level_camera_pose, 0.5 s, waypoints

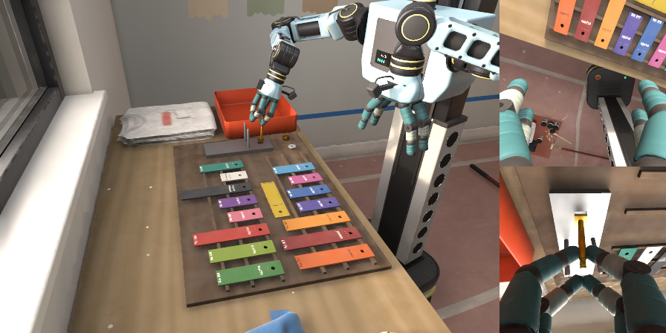R 21 521 1108, -40 89 -21, 26 -11 -96, 3, tips 19 -10 131, 19 10 132, -19 6 130, -19 -6 130. L 296 363 694, 0 100 0, -51 0 86, 112, tips 19 66 131, 19 -66 131, -19 -66 131, -19 66 131. Base. Camera 1434, -1 54 84, 100 1 0
R505630527460589479526489404003t500500500i500500500m500500500r500500500 L574591424500600500449500586112t500500500i500500500m500500500r500500500 B500500500

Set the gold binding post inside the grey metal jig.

R505632527460588476526486404000t500505498i500491496m500494498r500506498
